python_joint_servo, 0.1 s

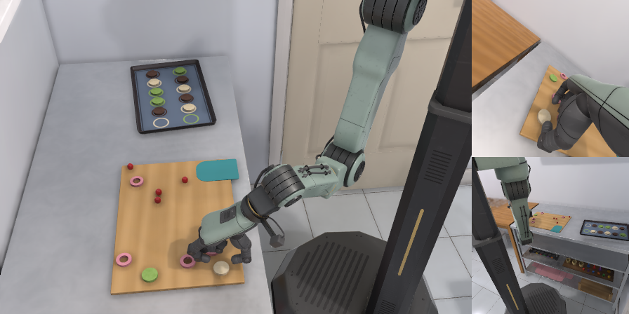R joints -81 14 111 -31 -99 42, 250 506 836, 2 1 -100, 89 45 2, 28, tips 22 24 129, 22 89 130, 8 52 90, -14 49 80. Torso joints 571. Base. Camera -112 1126 1796, 35 -66 -67, -89 -46 0
arm.servo_j([-1.422, 0.239, 1.939, -0.538, -1.725, 0.741])
arm.gripper.move(0.028)
arm.move_thumb(0.022, 0.024, 0.129)
arm.move_index(0.022, 0.089, 0.130)
arm.move_middle(0.008, 0.052, 0.090)
arm.move_ring(-0.014, 0.049, 0.080)
torso.move(0.571)
base.move(0.000, 0.000, 0.000)

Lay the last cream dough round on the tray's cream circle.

arm.servo_j([-1.422, 0.237, 1.936, -0.534, -1.718, 0.746])
arm.gripper.move(0.027)
arm.move_ring(-0.014, 0.049, 0.079)
